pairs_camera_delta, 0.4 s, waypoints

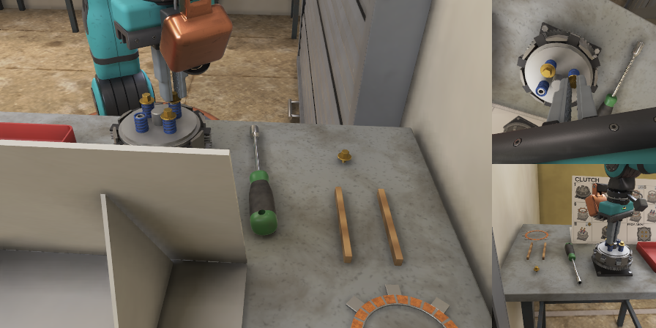R -96 -99 578, -1 80 61, 85 -32 42, 9. Camera 391, 0 -79 -61

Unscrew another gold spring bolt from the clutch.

position x=+0 y=-1 z=-1 rotation rx=+0.3 ry=-48.4 rz=-37.0 grip=-9
